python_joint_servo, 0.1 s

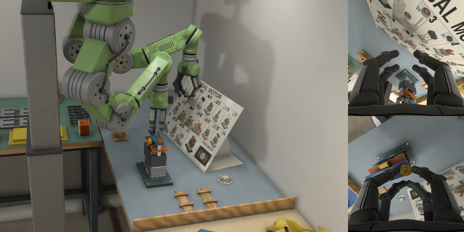R joints -43 -39 68 86 116 153 90, 298 10 989, 0 0 -100, 36 93 0, 22, tips 19 -19 146, 18 19 147, -18 7 147, -18 -6 147. L joints 0 -23 85 52 118 150 -106, 475 200 1040, 0 0 -100, 73 -68 0, 30, tips 19 23 147, 18 -23 147, -18 -23 147, -18 23 147. Torso joints 819. Base. Camera -103 -1388 1703, 29 86 -42, 96 -29 7
right.servo_j([-0.758, -0.679, 1.184, 1.500, 2.018, 2.676, 1.569])
right.gripper.move(0.022)
right.move_thumb(0.019, -0.019, 0.146)
right.move_index(0.018, 0.019, 0.147)
right.move_middle(-0.018, 0.007, 0.147)
right.move_ring(-0.018, -0.006, 0.147)
left.servo_j([0.008, -0.403, 1.478, 0.910, 2.059, 2.624, -1.844])
left.gripper.move(0.030)
left.move_thumb(0.019, 0.023, 0.147)
left.move_index(0.018, -0.023, 0.147)
left.move_middle(-0.018, -0.023, 0.147)
left.move_ring(-0.018, 0.023, 0.147)
torso.move(0.819)
base.move(0.000, 0.000, 0.000)

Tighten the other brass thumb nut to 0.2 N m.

right.servo_j([-0.757, -0.680, 1.189, 1.495, 2.017, 2.680, 1.564])
right.gripper.move(0.025)
right.move_thumb(0.019, -0.021, 0.146)
right.move_index(0.018, 0.021, 0.146)
right.move_middle(-0.018, 0.008, 0.147)
right.move_ring(-0.018, -0.008, 0.147)
left.servo_j([0.008, -0.401, 1.477, 0.910, 2.060, 2.624, -1.843])
left.move_middle(-0.018, -0.023, 0.146)
